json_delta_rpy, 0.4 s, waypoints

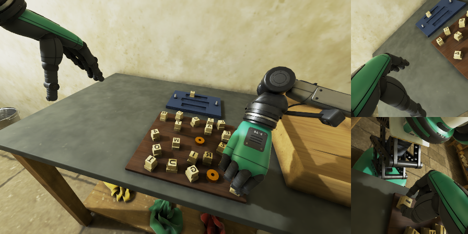R 392 -206 40, 0 1 -100, -77 64 1, 9, tips 15 29 125, 15 63 126, 7 43 74, -10 40 66, -22 39 60. L 581 139 196, 0 0 -100, -88 48 0, 96, tips 15 12 123, 21 -106 124, 4 -106 125, -13 -107 122, -28 -104 102. Base. Head -10 14. Camera 260 -17 328, 79 -18 -58, -17 -98 7

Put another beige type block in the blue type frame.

{"right": {"position": {"x": 0.0, "y": 0.1, "z": 0.4}, "grip": 0.00, "thumb": {"thumb_x": 1.4, "thumb_y": 12.5, "thumb_z": -4.1}, "index": {"index_x": 2.5, "index_y": -14.6, "index_z": -4.9}, "middle": {"middle_x": 0.0, "middle_y": 0.0, "middle_z": -2.0}, "ring": {"ring_x": 0.0, "ring_y": 0.0, "ring_z": -2.0}, "little": {"little_x": 1.0, "little_y": 0.0, "little_z": -2.0}}, "left": {"position": {"x": 0.0, "y": -0.1, "z": 0.0}}, "base": {"forward": 0.1, "left": 0.1, "turn_left": 0.0}}
